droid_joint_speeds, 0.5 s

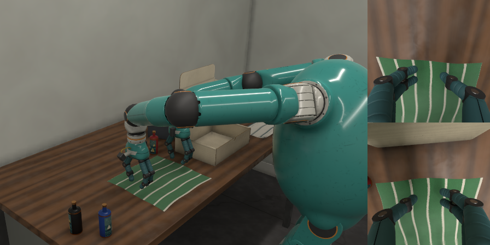R joints 94 -6 -69 41 -104 85 68, 461 176 50, -1 0 -100, -100 6 1, 44, tips 0 -31 146, 12 30 147, -12 30 147. L joints 78 79 -84 91 -85 69 25, 469 399 51, -2 0 -100, 100 -6 -2, 44, tips 0 31 146, 12 -30 147, -12 -30 147. Torso joints 473. Base. Camera -263 1205 704, 52 -76 -38, -82 -58 3

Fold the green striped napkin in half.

[-0.07, -0.05, -0.05, -0.10, -0.03, -0.09, -0.05, 0.65, 0.000, 0.000, 0.000, 0.000, 0.000, 0.000, 0.000, 0.000, 0.000, -0.07, -0.08, -0.02, -0.08, -0.05, -0.07, 0.00, 0.65, 0.000, 0.000, 0.000, 0.000, 0.000, 0.000, 0.000, 0.000, 0.000, 0.000, 0.000, 0.000, 0.000]
